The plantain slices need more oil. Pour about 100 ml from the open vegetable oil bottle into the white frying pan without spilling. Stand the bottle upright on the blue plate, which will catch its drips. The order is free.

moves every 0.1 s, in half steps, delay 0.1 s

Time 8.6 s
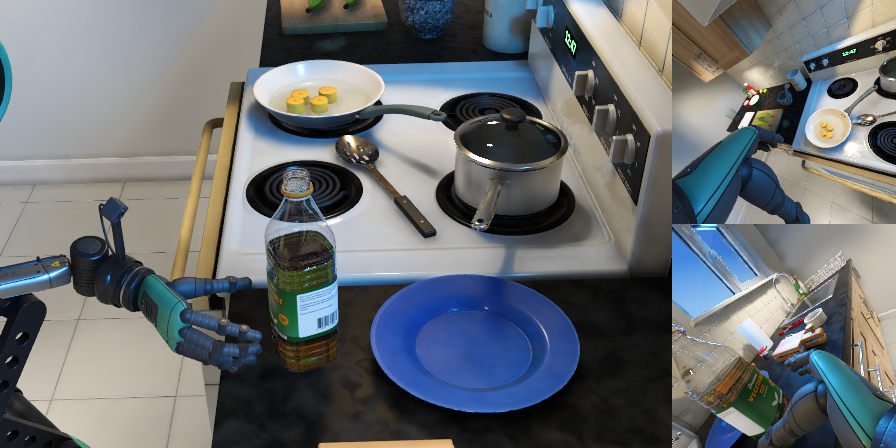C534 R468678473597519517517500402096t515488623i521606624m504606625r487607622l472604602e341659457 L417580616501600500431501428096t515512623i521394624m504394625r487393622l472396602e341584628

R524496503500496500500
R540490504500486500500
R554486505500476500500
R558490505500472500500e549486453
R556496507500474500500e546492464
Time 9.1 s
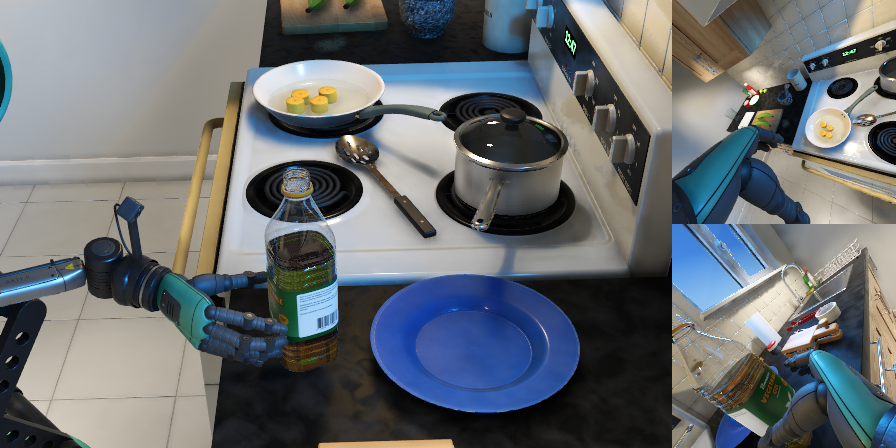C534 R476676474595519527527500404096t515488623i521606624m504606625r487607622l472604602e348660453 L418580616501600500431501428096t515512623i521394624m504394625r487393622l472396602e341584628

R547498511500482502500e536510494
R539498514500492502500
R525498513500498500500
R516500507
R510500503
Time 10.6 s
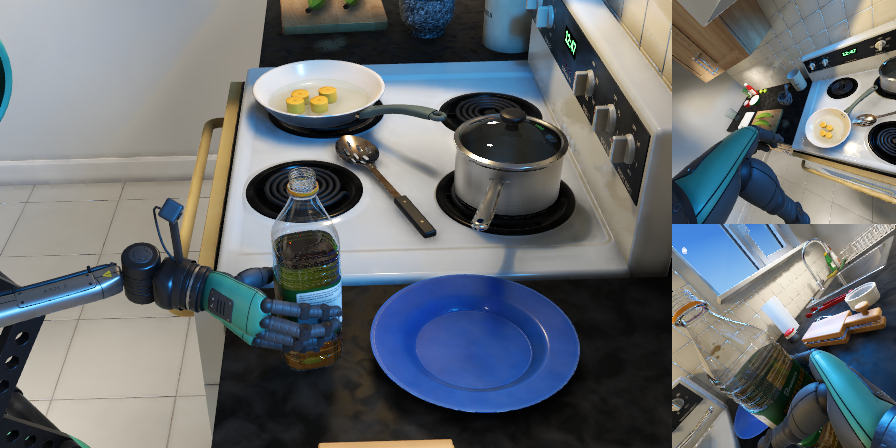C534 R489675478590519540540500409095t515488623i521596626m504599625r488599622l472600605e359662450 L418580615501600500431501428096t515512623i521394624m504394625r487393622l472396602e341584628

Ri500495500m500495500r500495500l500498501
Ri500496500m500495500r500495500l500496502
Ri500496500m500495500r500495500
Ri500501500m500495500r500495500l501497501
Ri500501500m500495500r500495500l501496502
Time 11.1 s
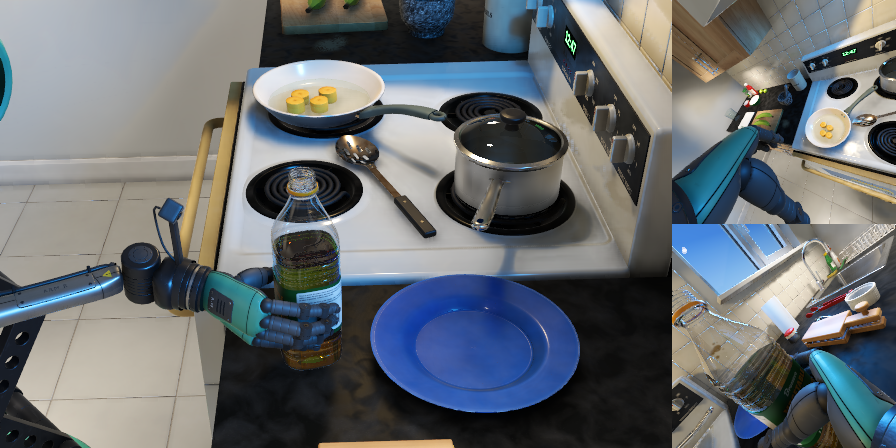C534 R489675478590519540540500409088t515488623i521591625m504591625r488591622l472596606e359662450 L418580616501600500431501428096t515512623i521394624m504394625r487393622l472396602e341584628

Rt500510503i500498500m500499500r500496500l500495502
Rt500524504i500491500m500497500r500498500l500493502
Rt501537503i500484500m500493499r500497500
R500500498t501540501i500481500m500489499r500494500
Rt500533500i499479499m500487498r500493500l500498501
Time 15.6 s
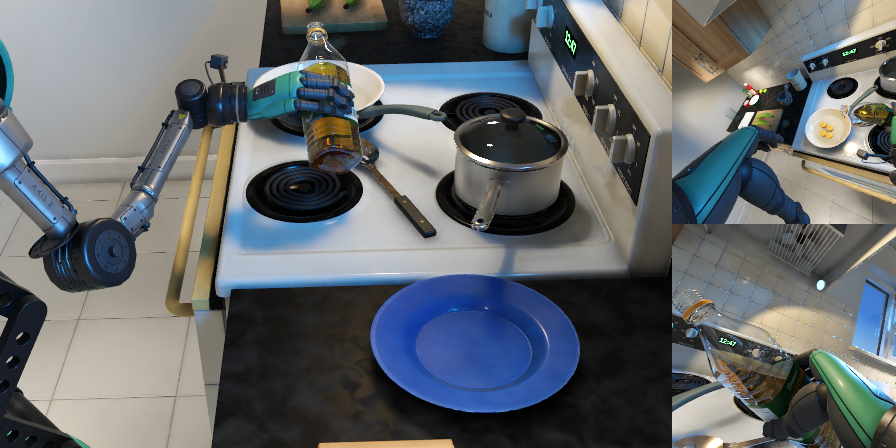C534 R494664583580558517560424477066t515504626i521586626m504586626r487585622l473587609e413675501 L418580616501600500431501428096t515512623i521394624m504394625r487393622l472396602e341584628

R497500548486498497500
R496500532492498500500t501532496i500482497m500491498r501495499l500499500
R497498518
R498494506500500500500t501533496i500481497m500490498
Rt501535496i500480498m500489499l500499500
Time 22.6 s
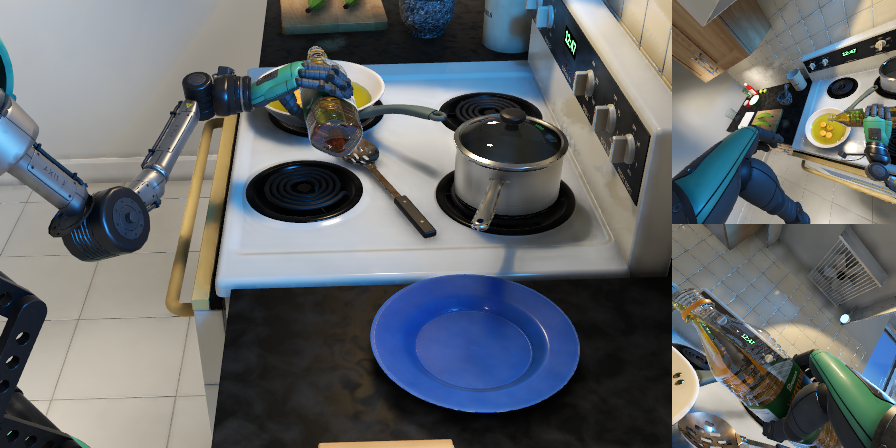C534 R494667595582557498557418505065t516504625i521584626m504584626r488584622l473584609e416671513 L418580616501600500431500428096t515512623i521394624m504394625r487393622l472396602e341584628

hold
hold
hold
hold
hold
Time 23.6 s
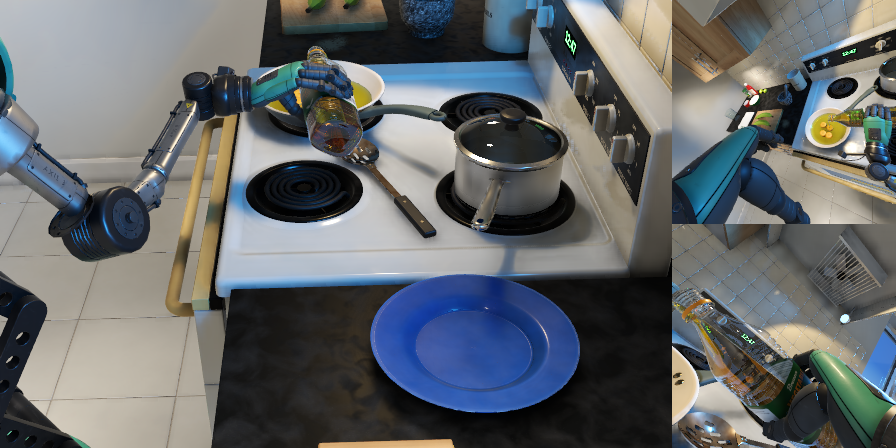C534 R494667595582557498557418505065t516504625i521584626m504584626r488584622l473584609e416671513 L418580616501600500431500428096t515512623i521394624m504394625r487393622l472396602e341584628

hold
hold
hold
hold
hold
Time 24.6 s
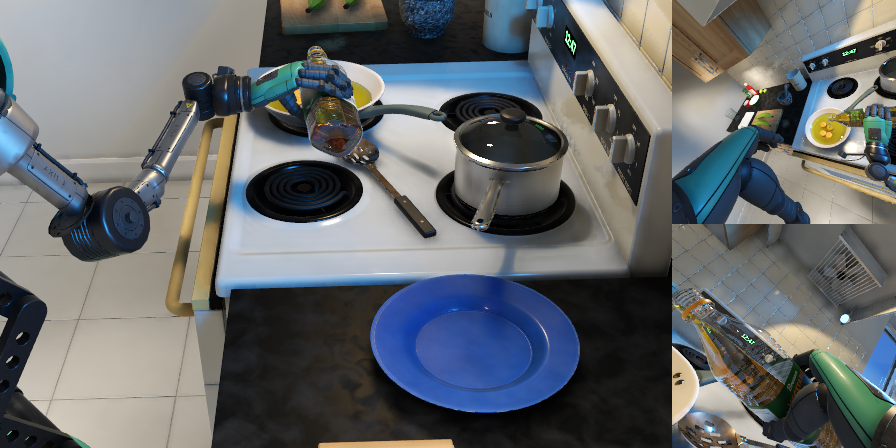C534 R494667595582557498557418505065t516504625i521584626m504584626r488584622l473584609e416671513 L418580616501600500431500428096t515512623i521394624m504394625r487393622l472396602e341584628

hold
hold
hold
hold
hold
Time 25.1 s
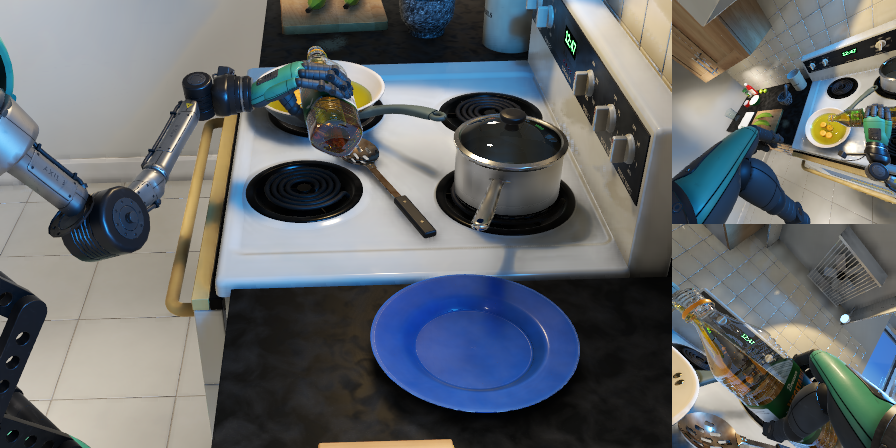C534 R494667595582557498557418505065t516504625i521584626m504584626r488584622l473584609e416671513 L418580616501600500431500428096t515512623i521394624m504394625r487393622l472396602e341584628

hold
hold
R496494500502500500500
R496492500512500501500
R496488500522500501500
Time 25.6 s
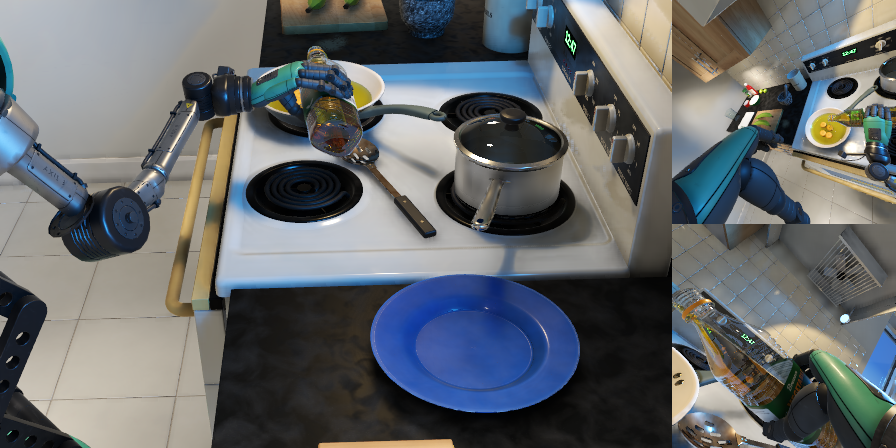C534 R494667595582557498557418504065t516504625i521584626m504584626r488584622l473584609e416671513 L418580616501600500431500428096t515512623i521394624m504394625r487393622l472396602e341584628

R498480504530500504500
R496472504536500504500
R495472486536500504500e499504486
R496478462536500502500
R501482446536500502500
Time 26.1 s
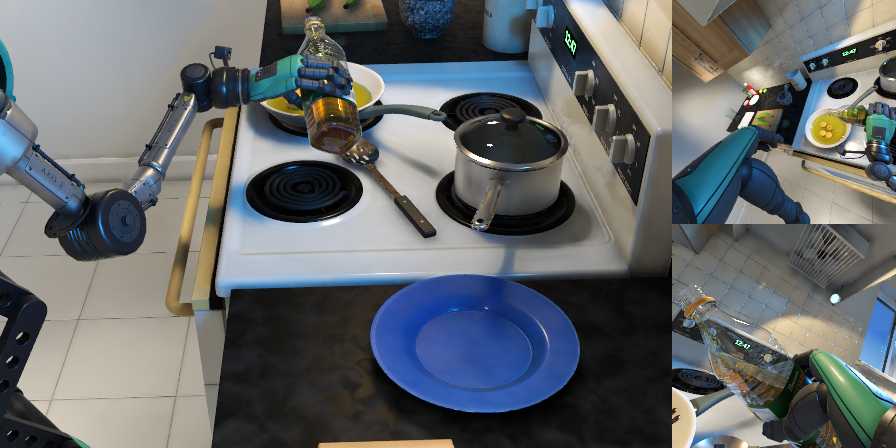C534 R494663595580558515560422482065t516504625i521584626m504584626r488583622l473584609e414672512 L418580616501600500431500428096t515512623i521394624m504394625r487393622l472396602e341584628

R503482438536500504500
R504482430536502502500
R504484424536502502500
R507484416536502502500
R509484410536504500500e482502429
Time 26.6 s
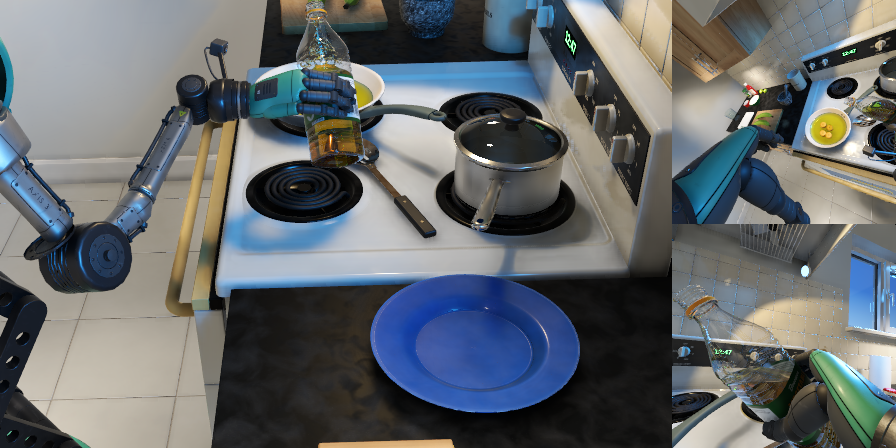C534 R495659578579552534562435456065t516504625i520585626m503584626r488583622l473584609e411676497 L418580616501600500431500428096t515512623i521394624m504394625r487393622l472396602e341584628

R513486403534506498500
R518488399534508498500
R518490397532508500500
R520490395530508500500e469494438
R522492395530510498500e469492442
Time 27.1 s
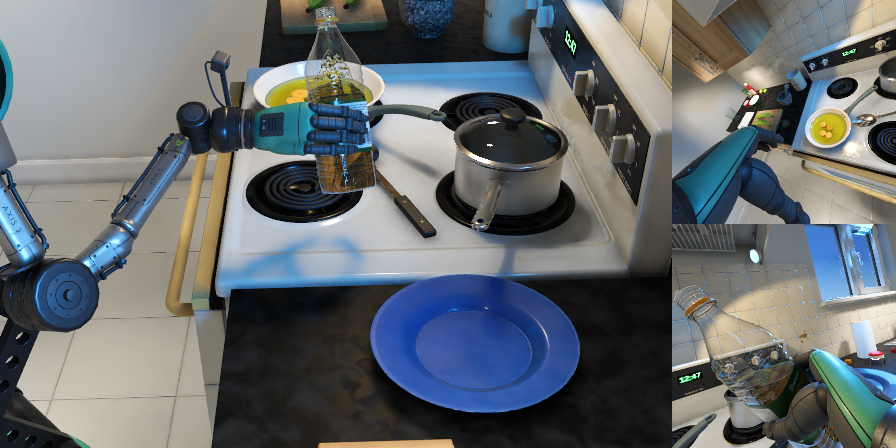C534 R500656553580538545559454434064t515504625i520585626m503584626r488583622l473584609e403676478 L418580616501600500431500428096t515512623i521394624m504394625r487393622l472396602e341584628

R524494397528510498500e469492452
R526496397526510499500e468492460
R528496397524510501500e472492466
R530500399522510501500e475492473
R532502400520512499500e481494477
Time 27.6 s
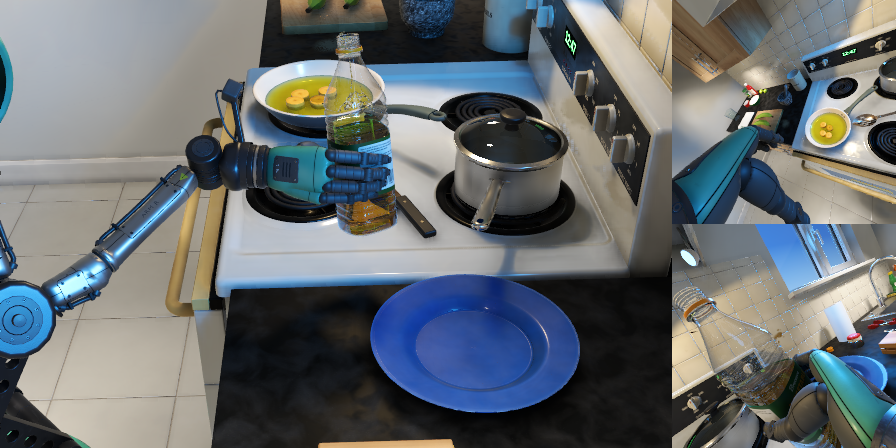C534 R507655524584526547553473420064t514505625i520585626m503584626r488584622l473584609e395674465 L418580616501600500431501428096t515512623i521394624m504394625r487393622l472396602e341584628

R535502402520512499500e489494481
R539504404518512501500e497494486
R545508406516512501500e505492490
R549512411514512501500e514494495
R555516419508512500500e524494499
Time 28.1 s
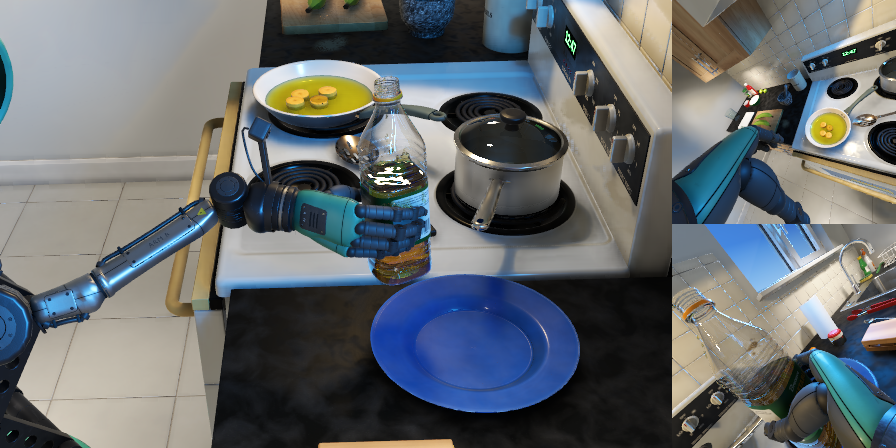C534 R519658498589518543545489411064t514505625i520585626m503584626r487584622l473584609e393672460 L418580615501600500431501428096t515512623i521394624m504394625r487393622l472396602e341584628

R558520427504510502500e534494506
R559522443500508502500e539494512
R556524461500508500500e541494516
R547522479e539496518
R538518492e533496518
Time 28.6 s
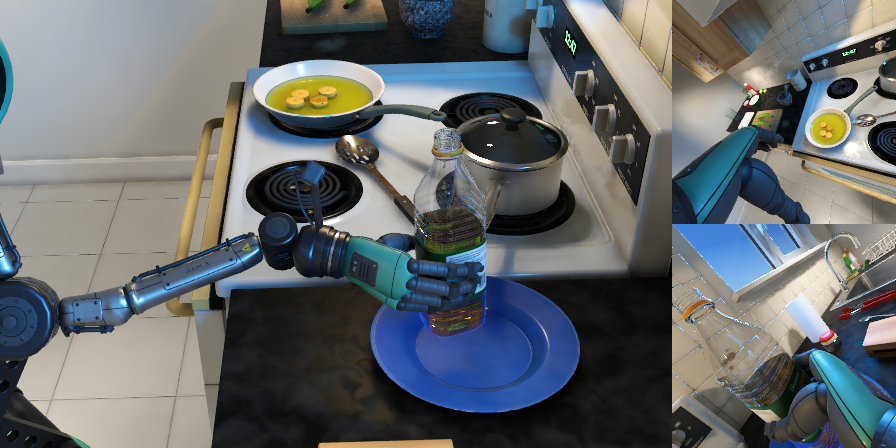C534 R535664479592516536537493407064t513505625i520585626m503584626r487584621l473584609e401670463 L418580615501600500431501428096t515512623i521394624m504394625r487393622l472396602e341584628

R524512499e523498513
R514504503e516498509
Re508498504
hold
hold
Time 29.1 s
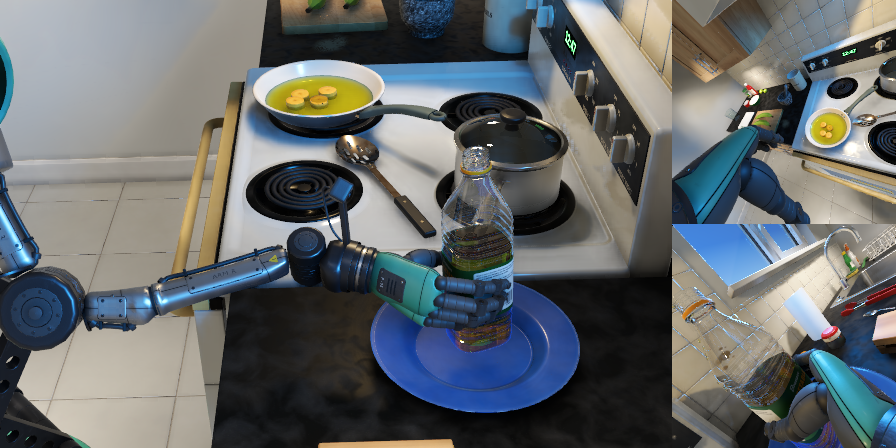C534 R542668478592516535536493407064t513505625i520585626m503584626r487584622l473584609e407670466 L418580616501600500431501428096t515512623i521394624m504394625r487393622l472396602e341584628

hold
hold
hold
R498494502
hold
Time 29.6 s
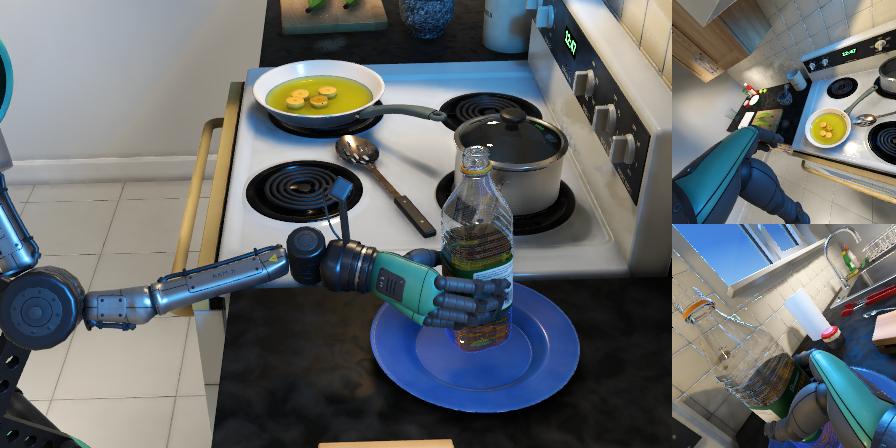C534 R542668478592516535536493407064t513505625i520585626m503584626r487584622l473584609e407670466 L418580615501600500431501428096t515512623i521394624m504394625r487393622l472396602e341584628

R498494502
R498494502
hold
hold
R498498500
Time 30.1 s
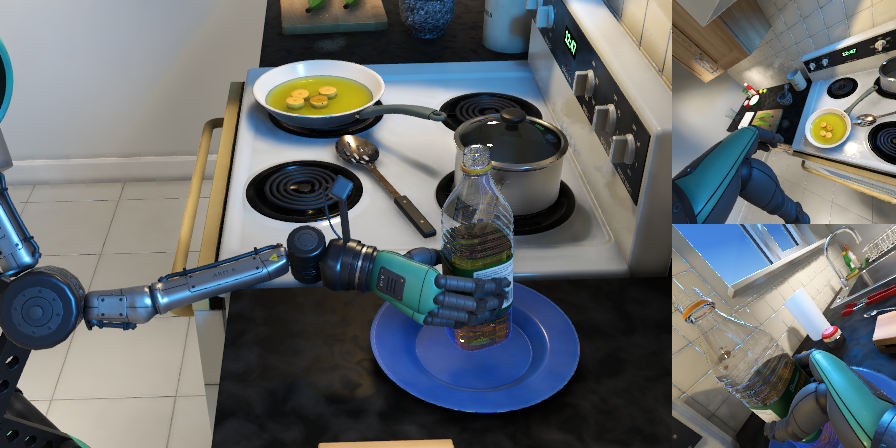C534 R542668478592516535536493407064t513505625i520585626m503584626r487584622l473584609e407670466 L418580615501600500431501428096t515512623i521394624m504394625r487393622l472396602e341584628

R496502500
R496506500502500498500e493514520
R496508498e492518528
R496508500
R496506500
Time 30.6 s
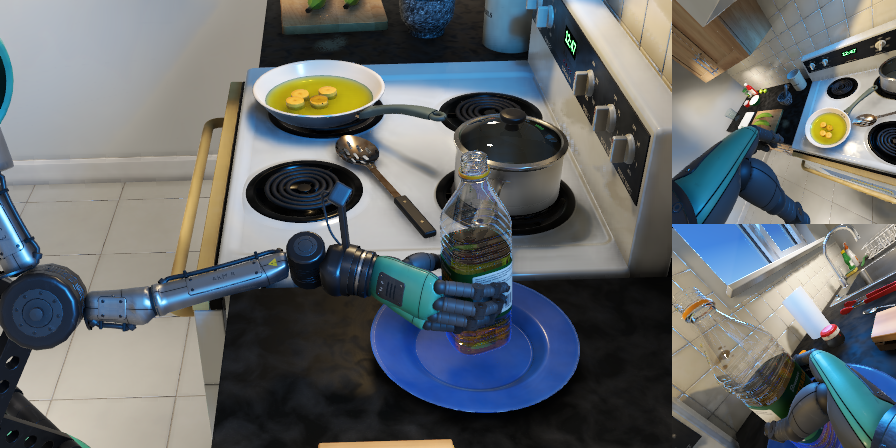C534 R542670478592515535537493407064t513505625i520585626m503584626r487584622l473584609e406672470 L418580615501600500431501428096t515512623i521394624m504394625r487393622l472396602e341584628

R496506500
R498508500e497508516
R498508500e497510524
R498508500e497508522
R498496500t502534495i500479497m501488497l499499500e500500498
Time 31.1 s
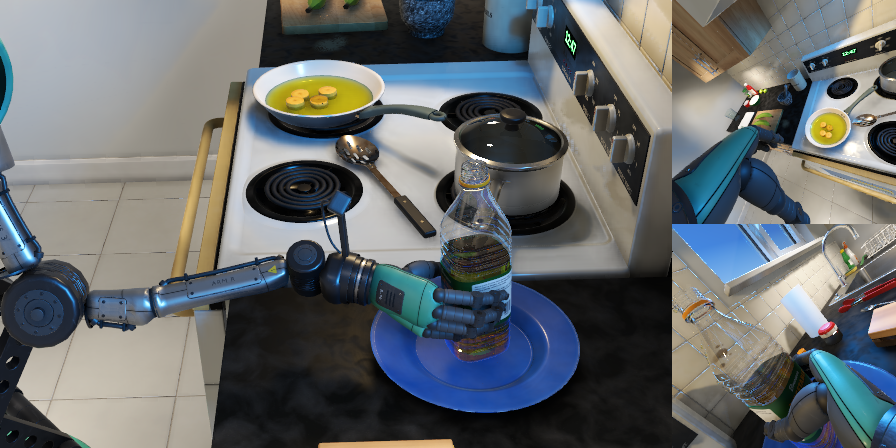C534 R542673478592514535536493407064t514505625i521585626m503584626r488584621l473584609e405674474 L418580615501600500431501428096t515512623i521394624m504394625r487393622l472396602e341584628

R498494500e501498490
Re500500494
hold
hold
hold
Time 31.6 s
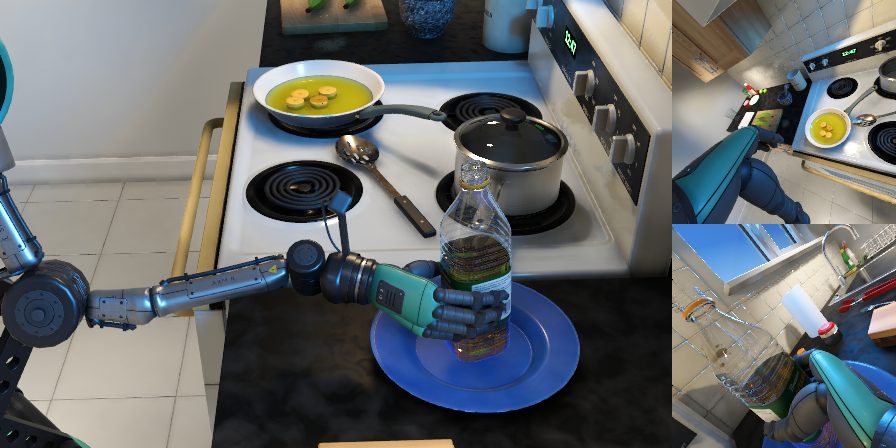C534 R542673478592515535536493407064t515505625i521584626m504584625r488584621l472583609e405674474 L418580615501600500431501428096t515512623i521394624m504394625r487393622l472396602e341584628

R498498502t501528498i500484499m500491499r500496500l500499500
Rt500511500i500494500m500497500r500499500
Rt501500500i500501500m500501500r500501500l500501500
Rt500499500i500501500r500501500
Rt500499500i500501500m500501500r500502500
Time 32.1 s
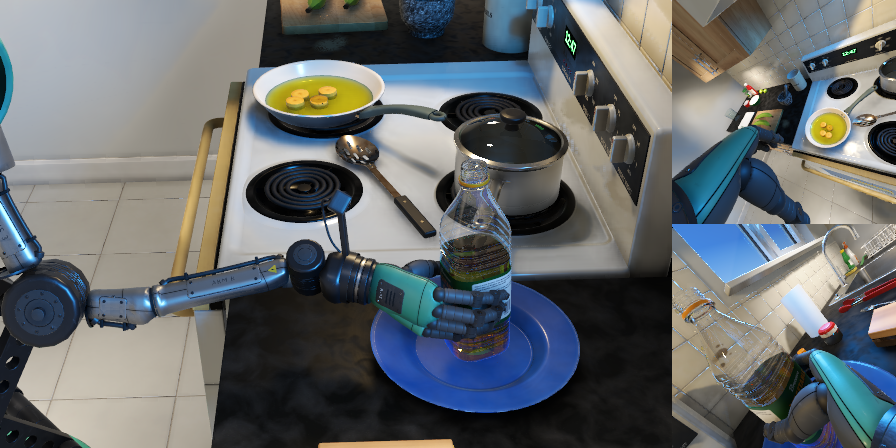C534 R542672478592515535536493407068t514503624i520586626m504586626r488585622l472583609e405674474 L418580615501600500431501428096t515512623i521394624m504394625r487393622l472396602e341584628

Ri500501500m500501500r500502500l500502500
Rt501497500i500505500m500505500r500506500l500507499
Rt501491500i500512499m501513499r500512500l500514496
Rt501485498i501518498m501519499r500515500l500516494
Rt501490498i501513498r500514500l500512494
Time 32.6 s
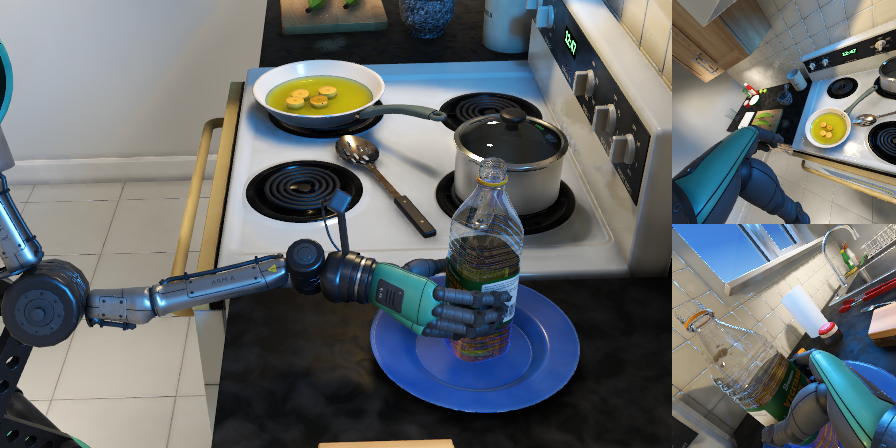C534 R542672478592515535536493407082t515496624i521594626m504593626r487593622l472592608e405674474 L418580616501600500431501428096t515512623i521394624m504394625r487393622l472396602e341584628

Rt500497499i500505499m500506500r500508500
hold
hold
R498500500
hold
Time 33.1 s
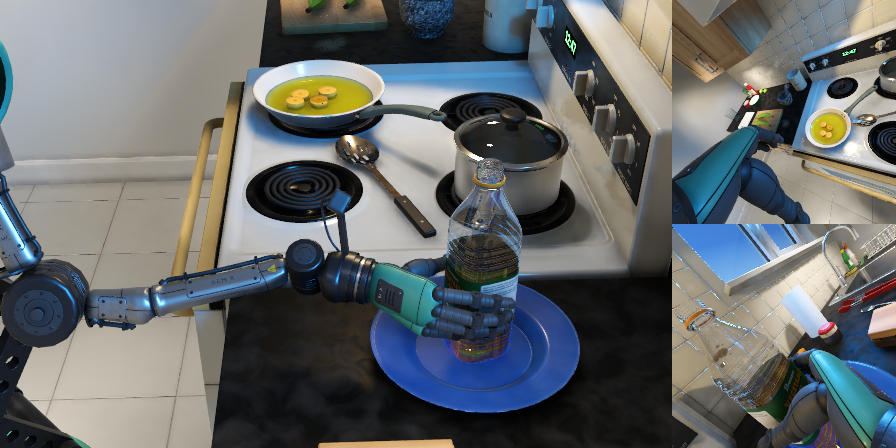C534 R542672478592515535536493407096t515488623i521606624m504606625r487607622l473601604e405674474 L418580616501600500431501428096t515512623i521394624m504394625r487393622l472396602e341584628

hold
hold
R494498498
R486496493
R471496488
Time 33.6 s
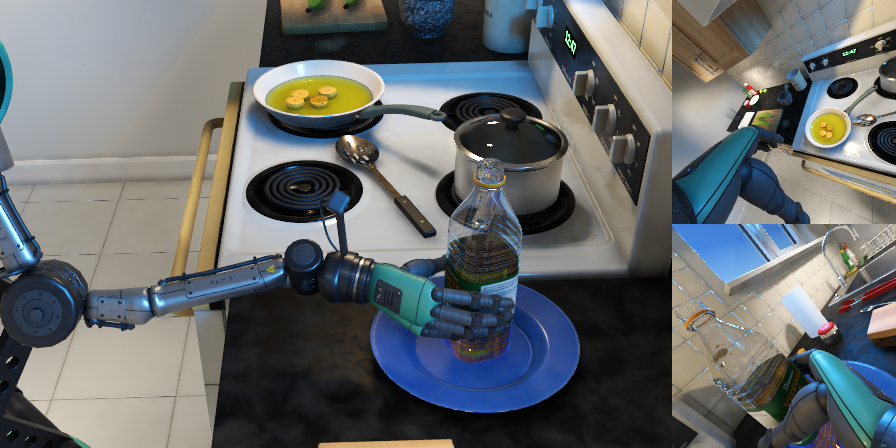C534 R541672478592515535536493407096t515488623i521606624m504606625r487607622l473601604e405674473 L418580616501600500431501428096t515512623i521394624m504394625r487393622l472396602e341584628

R457494484e459504476
R441488479e446502467
R431480474e436498462
R425474472e430494460
R427468472e432490460
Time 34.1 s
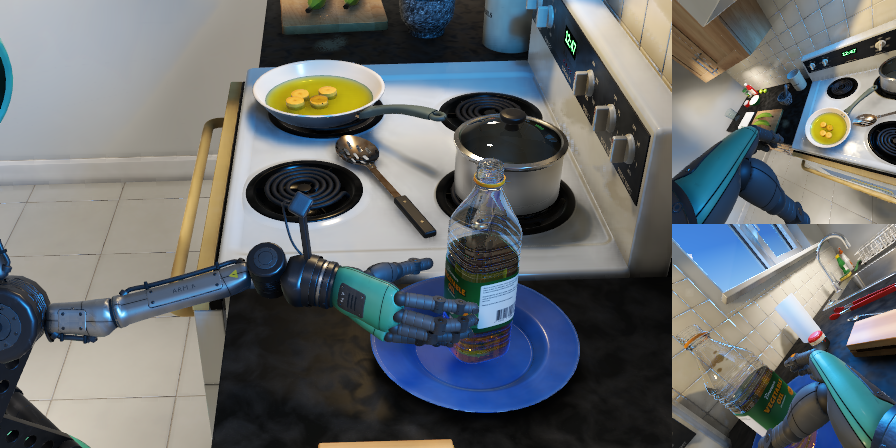C534 R528670473592515535536493407096t515488623i521606624m504606625r487607622l473601604e392675466 L418580616501600500431501428096t515512623i521394624m504394625r487393622l472396602e341584628

R435466476e440486465
R447464481500500498500e452484469
R465470486
R480482493
R492490496
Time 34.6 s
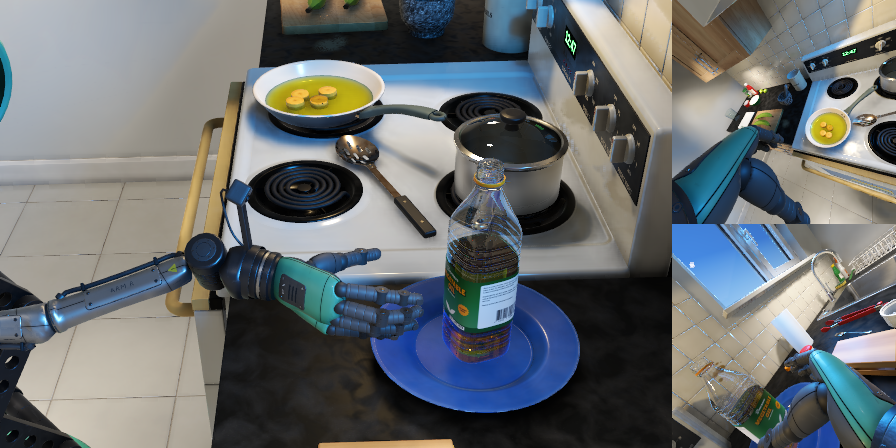C534 R512661467593515535536493407096t515488623i521606624m504606625r487607622l473601604e378671457 L417580616501600500431501428096t515512623i521394624m504394625r487393622l472396602e341584628

R498496500
hold
hold
hold
hold
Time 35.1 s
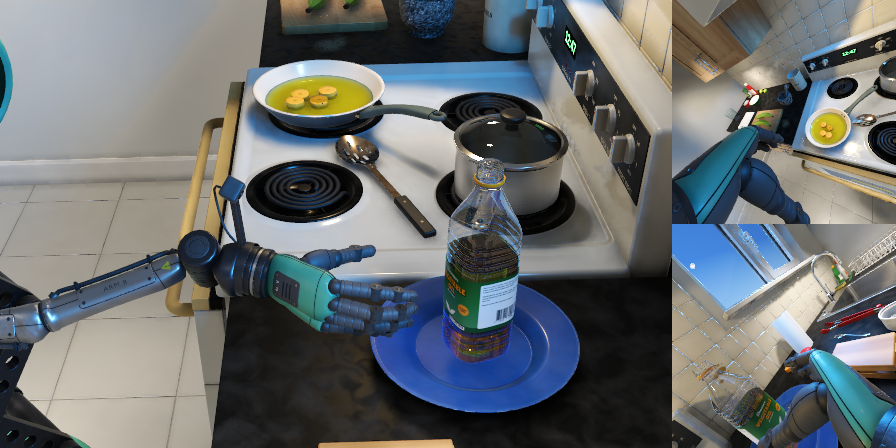C534 R511660467593515535536493407096t515488623i521606624m504606625r487607622l473601604e377671457 L418580616501600500431501428096t515512623i521394624m504394625r487393622l472396602e341584628

R500500498
R500502498
hold
hold
hold
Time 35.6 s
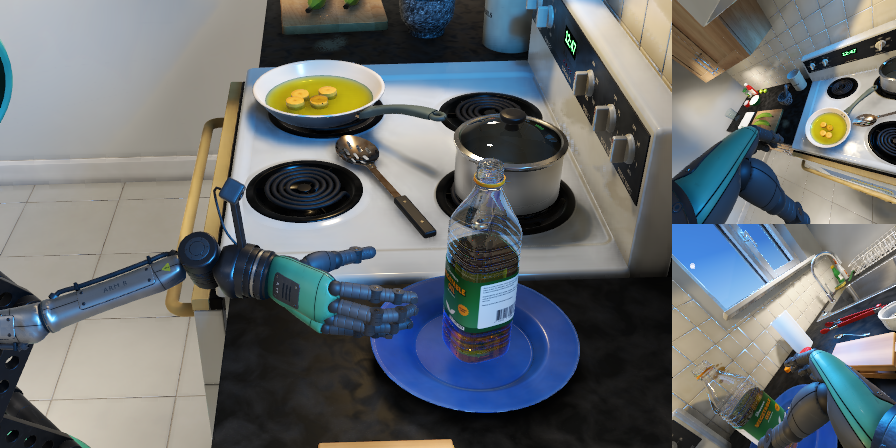C534 R511660467593514535536493407096t515488623i521606624m504606625r487607622l473601604e377671457 L418580616501600500431501428096t515512623i521394624m504394625r487393622l472396602e341584628

hold
hold
hold
hold
hold
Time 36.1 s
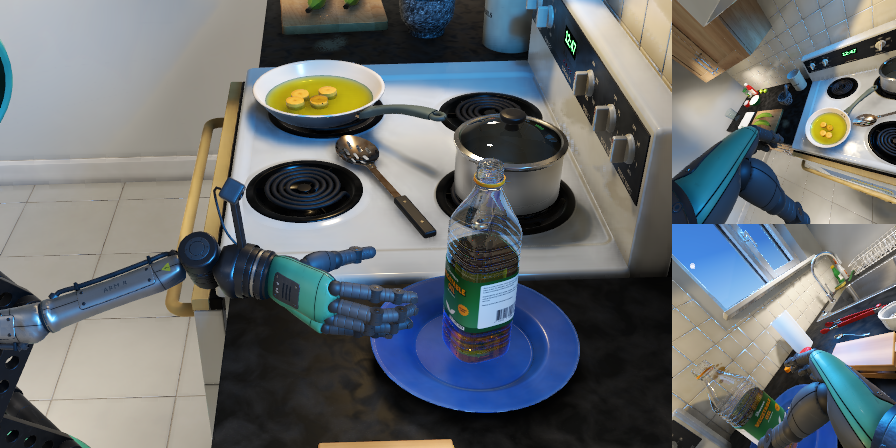C534 R511660467593514535536493407096t515488623i521606624m504606625r487607622l473601604e377671457 L418580616501600500431501428096t515512623i521394624m504394625r487393622l472396602e341584628

hold
hold
hold
hold
hold
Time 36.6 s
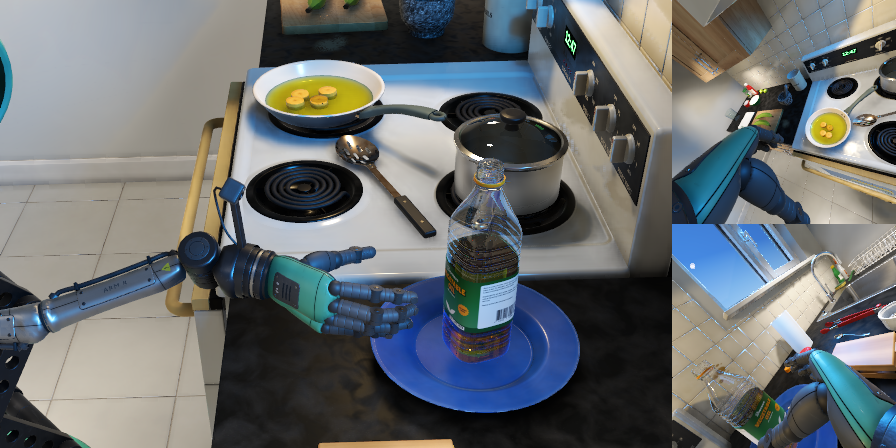C534 R511660467593514535536493407096t515488623i521606624m504606625r487607622l473601604e377671457 L418580616501600500431501428096t515512623i521394624m504394625r487393622l472396602e341584628

hold
hold
hold
hold
hold
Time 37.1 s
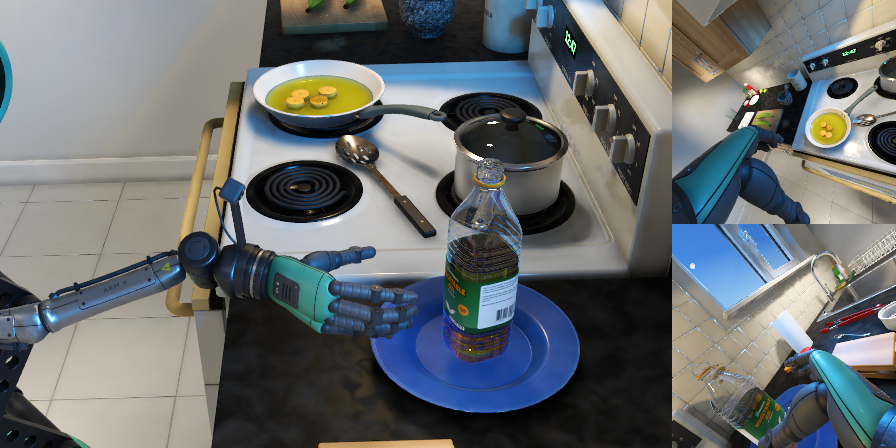C534 R511660467593514535536493407096t515488623i521606624m504606625r487607622l473601604e377671457 L418580616501600500431501428096t515512623i521394624m504394625r487393622l472396602e341584628

hold
hold
hold
hold
hold
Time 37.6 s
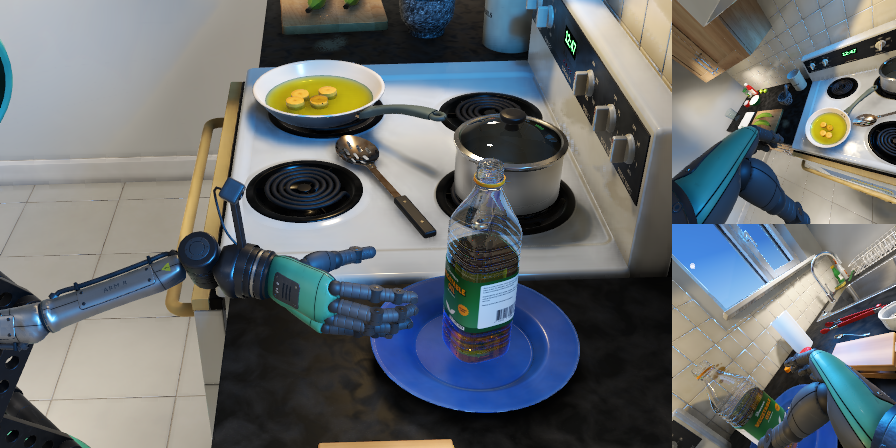C534 R511660467593514535536493407096t515488623i521606624m504606625r487607622l473601604e377671457 L418580616501600500431501428096t515512623i521394624m504394625r487393622l472396602e341584628

hold
hold
hold
hold
hold
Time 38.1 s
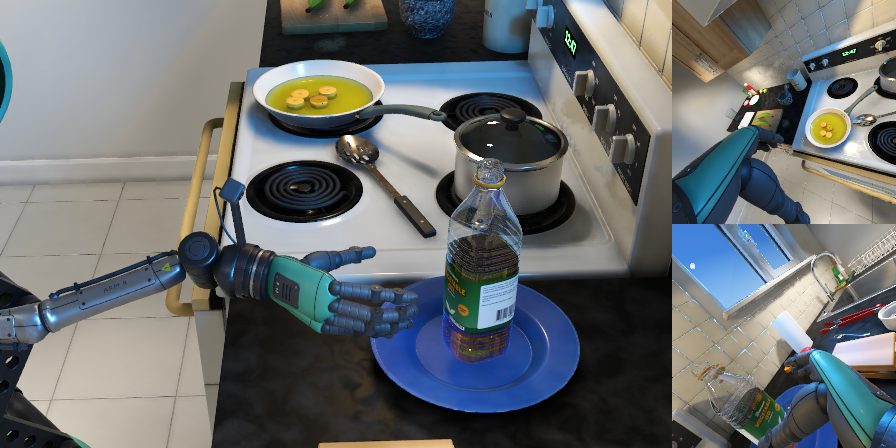C534 R511660467593514535536493407096t515488623i521606624m504606625r487607622l473601604e377671457 L418580616501600500431501428096t515512623i521394624m504394625r487393622l472396602e341584628

hold
hold
hold
hold
hold
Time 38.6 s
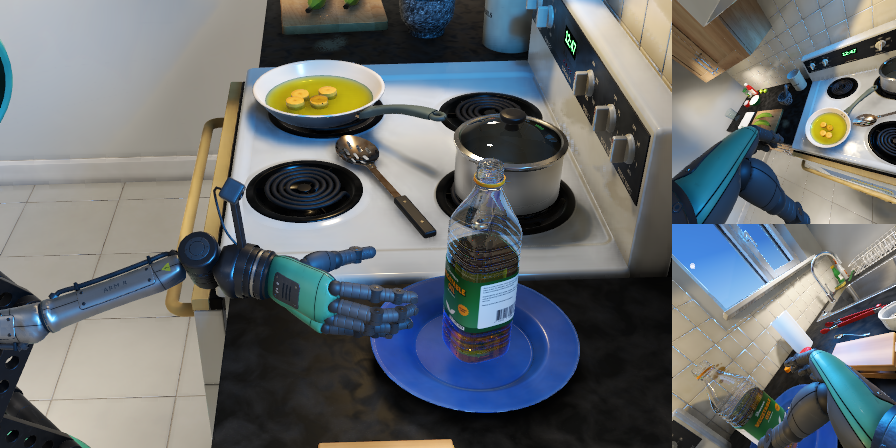C534 R511660467593514535536493407096t515488623i521606624m504606625r487607622l473601604e377671457 L418580616501600500431501428096t515512623i521394624m504394625r487393622l472396602e341584628

hold
hold
hold
hold
hold
